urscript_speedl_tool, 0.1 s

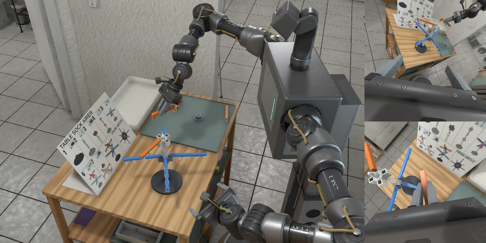R -107 1059 1313, -48 82 -29, -53 -1 85, 12. L 71 978 765, -34 52 78, 76 -33 55, 110. Base. Camera 1368, -1 65 76, 100 1 0

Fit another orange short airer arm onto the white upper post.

speedl(in_tool([0.079, -0.182, -0.034, 0.40, -0.02, -0.55]), a=5) # right
rq_move(255) # right
speedl(in_tool([0.000, 0.000, 0.000, 0.00, 0.00, 0.00]), a=5) # left
rq_move(0) # left
set_base([0.000, 0.000, 0.00])
